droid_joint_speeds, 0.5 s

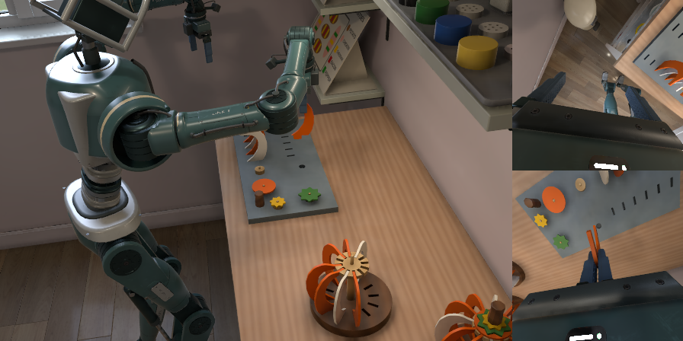R joints 95 28 -84 78 -88 98 -95, 538 -142 1090, 1 0 -100, 56 83 1, 5. L joints 107 64 -97 99 -81 98 -145, 453 344 1106, 0 0 -100, 0 -100 0, 110. Torso joints 452. Base. Camera -226 -1319 1902, 37 72 -59, 86 -50 -7

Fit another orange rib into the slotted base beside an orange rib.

[0.03, 0.74, 0.08, 0.43, 0.05, 0.12, 0.14, 1.00, 0.00, 0.00, 0.00, 0.00, 0.00, 0.00, 0.00, 0.00, 0.000, 0.000, 0.000, 0.000]
